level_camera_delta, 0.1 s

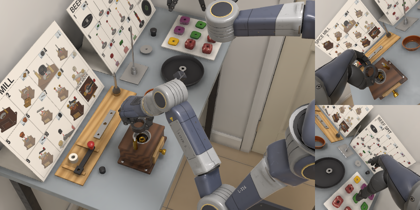R 99 911 1195, -1 100 0, -100 -1 4, 96, tips 15 -12 123, 21 106 124, 4 106 125, -13 107 122, -28 104 102. L -64 975 739, 0 100 1, 85 1 -53, 40, tips 15 -19 124, 24 -74 125, 6 -74 125, -10 -43 56, -22 -42 51. Base. Camera 1127, -1 77 64, 100 1 0

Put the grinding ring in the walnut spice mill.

R500500500500500500500t500500500 L507528497499500499486t501480496i499511498m500509498r500500500l500500500 B500500500
